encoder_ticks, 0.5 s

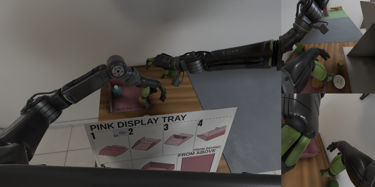R joints 103 35 -130 99 4 -7 84, 548 -58 107, 31 18 -93, 46 83 32, 76, tips 15 1 124, 24 92 125, 7 92 125, -10 40 66, -21 39 60. L joints 49 26 -58 107 76 -68 15, 368 -51 110, -40 -24 -88, -51 86 0, 56, tips 15 -11 124, 24 -82 125, 6 -83 125, -10 -41 66, -21 -39 60. Torso joints 458. Base. Head 2 56. Camera 95 1 575, 56 2 -83, 3 -100 0
3217,2441,564,3178,2096,1972,3007,76,15,1,124,24,92,125,7,92,125,-10,40,66,-21,39,60,2604,2339,1390,3266,2914,1273,2217,56,15,-11,124,24,-82,125,6,-83,125,-10,-41,66,-21,-39,60,458,0,0,2048,2070,2682

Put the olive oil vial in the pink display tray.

3216,2471,557,3061,1986,2210,2875,76,15,1,124,24,92,125,7,92,125,-10,40,66,-21,39,60,2608,2313,1380,3252,2919,1272,2199,56,15,-11,124,24,-82,125,6,-82,125,-10,-41,66,-21,-39,60,458,0,0,2048,2071,2682
